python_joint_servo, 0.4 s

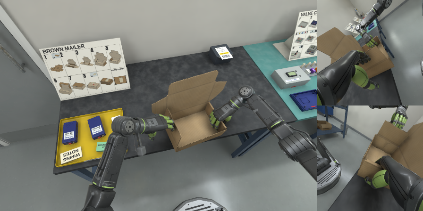R joints 55 16 -36 41 86 -97 -82, 516 -134 22, -25 15 -96, -11 98 18, 5, tips 18 36 124, 21 55 125, 4 56 124, -13 55 122, -28 61 109. L joints 50 46 -42 91 99 -73 -49, 497 174 144, 4 -20 -98, -20 96 -20, 80, tips 15 1 124, 21 -95 125, 4 -94 125, -12 -95 122, -27 -95 106. Torso joints 463. Base. Camera 198 252 848, 53 -11 -84, -22 -97 -1
right.servo_j([0.954, 0.287, -0.627, 0.713, 1.503, -1.689, -1.439])
right.gripper.move(0.005)
right.move_thumb(0.018, 0.036, 0.124)
right.move_index(0.021, 0.055, 0.125)
right.move_middle(0.004, 0.056, 0.124)
right.move_ring(-0.013, 0.055, 0.122)
right.move_little(-0.028, 0.061, 0.109)
left.servo_j([0.877, 0.803, -0.733, 1.581, 1.724, -1.267, -0.861])
left.gripper.move(0.080)
left.move_thumb(0.015, 0.001, 0.124)
left.move_index(0.021, -0.095, 0.125)
left.move_middle(0.004, -0.094, 0.125)
left.move_ring(-0.012, -0.095, 0.122)
left.move_little(-0.027, -0.095, 0.106)
torso.move(0.463)
base.move(0.000, 0.000, 0.000)

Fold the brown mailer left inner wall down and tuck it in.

right.servo_j([0.962, 0.264, -0.637, 0.629, 1.496, -1.691, -1.458])
right.gripper.move(0.000)
right.move_thumb(0.017, 0.052, 0.118)
right.move_index(0.021, 0.049, 0.122)
right.move_middle(0.004, 0.054, 0.123)
right.move_ring(-0.012, 0.052, 0.121)
right.move_little(-0.027, 0.060, 0.109)
left.servo_j([0.953, 0.645, -0.823, 1.467, 1.647, -1.324, -0.897])
left.move_middle(0.004, -0.095, 0.125)
